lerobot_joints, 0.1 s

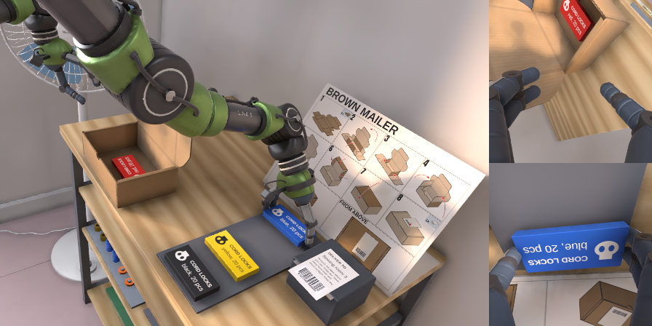R joints 15 32 38 -43 -72 -70, 608 -441 808, 11 -4 -99, 31 95 0, 115, tips 0 -66 146, 12 66 148, -12 66 147. L joints 7 9 89 12 -96 -81, 552 145 930, 19 -77 -61, -15 59 -79, 69, tips 0 44 145, 12 -43 147, -12 -43 147. Torso joints 738. Base. Camera -99 -666 1433, 74 38 -56, 54 -83 15
{"right_j1.pos": 15.4, "right_j2.pos": 32.3, "right_j3.pos": 37.9, "right_j4.pos": -43.0, "right_j5.pos": -71.5, "right_j6.pos": -70.3, "right_grip.pos": 91, "right_thumb_x.pos": 0.0, "right_thumb_y.pos": -65.8, "right_thumb_z.pos": 146.4, "right_index_x.pos": 11.5, "right_index_y.pos": 66.5, "right_index_z.pos": 147.8, "right_middle_x.pos": -11.5, "right_middle_y.pos": 66.2, "right_middle_z.pos": 147.3, "left_j1.pos": 7.1, "left_j2.pos": 9.0, "left_j3.pos": 88.8, "left_j4.pos": 12.2, "left_j5.pos": -96.1, "left_j6.pos": -81.3, "left_grip.pos": 55, "left_thumb_x.pos": 0.0, "left_thumb_y.pos": 43.6, "left_thumb_z.pos": 145.4, "left_index_x.pos": 11.5, "left_index_y.pos": -42.5, "left_index_z.pos": 146.8, "left_middle_x.pos": -11.5, "left_middle_y.pos": -42.5, "left_middle_z.pos": 146.8, "t1.pos": 737.7, "forward.pos": 0.0, "left.pos": 0.0, "turn_left.pos": 0.0}

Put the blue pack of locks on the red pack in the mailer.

{"right_j1.pos": 14.5, "right_j2.pos": 24.5, "right_j3.pos": 58.2, "right_j4.pos": -40.9, "right_j5.pos": -81.4, "right_j6.pos": -78.1, "right_grip.pos": 80, "right_thumb_x.pos": 0.0, "right_thumb_y.pos": -57.9, "right_thumb_z.pos": 148.0, "right_index_x.pos": 11.5, "right_index_y.pos": 59.3, "right_index_z.pos": 149.6, "right_middle_x.pos": -11.5, "right_middle_y.pos": 58.0, "right_middle_z.pos": 149.1, "left_j1.pos": 7.1, "left_j2.pos": 8.9, "left_j3.pos": 89.0, "left_j4.pos": 12.3, "left_j5.pos": -96.1, "left_j6.pos": -81.3, "left_grip.pos": 55, "left_thumb_x.pos": 0.0, "left_thumb_y.pos": 43.8, "left_thumb_z.pos": 145.4, "left_index_x.pos": 11.5, "left_index_y.pos": -42.6, "left_index_z.pos": 146.7, "left_middle_x.pos": -11.5, "left_middle_y.pos": -42.6, "left_middle_z.pos": 146.7, "t1.pos": 737.6, "forward.pos": -0.1, "left.pos": 0.1, "turn_left.pos": 0.0}
